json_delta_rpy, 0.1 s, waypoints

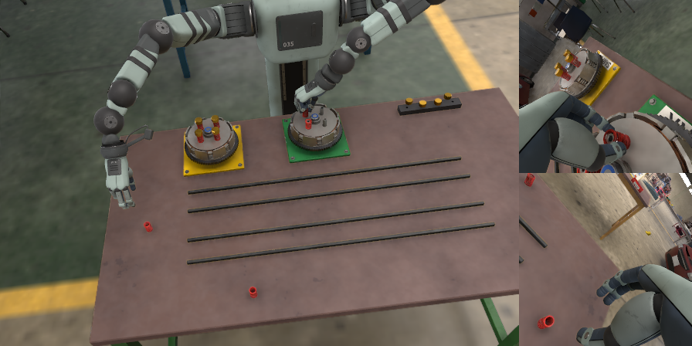R 624 -520 157, 0 0 -100, 100 -6 0, 40, tips 13 13 105, 20 65 105, 5 65 105, -9 34 56. L 337 -17 103, 0 -1 -100, 1 100 -1, 5, tips 13 -28 104, 13 -53 105, 6 -38 52, -8 -36 47. Base. Camera 1333 -176 1052, -63 -1 -78, 10 99 -9

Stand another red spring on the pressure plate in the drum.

{"right": {"position": {"x": 0.0, "y": -0.1, "z": -0.2}, "rotation": {"roll": -0.3, "pitch": 0.3, "yaw": 0.3}, "grip": 0.53, "thumb": {"thumb_x": 0.0, "thumb_y": -5.0, "thumb_z": 0.0}, "index": {"index_x": -1.0, "index_y": 6.8, "index_z": 1.0}, "middle": {"middle_x": -1.0, "middle_y": -9.0, "middle_z": -4.0}, "ring": {"ring_x": 0.0, "ring_y": 0.0, "ring_z": -0.8}}, "left": {"position": {"x": 0.1, "y": 0.0, "z": 0.1}, "rotation": {"roll": -0.1, "pitch": 0.4, "yaw": 0.0}, "grip": 0.00, "thumb": {"thumb_x": 0.4, "thumb_y": -11.9, "thumb_z": -3.4}, "index": {"index_x": 2.0, "index_y": 10.7, "index_z": -3.4}, "middle": {"middle_x": -0.1, "middle_y": -0.1, "middle_z": 0.9}, "ring": {"ring_x": 0.0, "ring_y": 0.9, "ring_z": 0.8}}, "base": {"forward": 0.3, "left": -0.2, "turn_left": 0.0}}
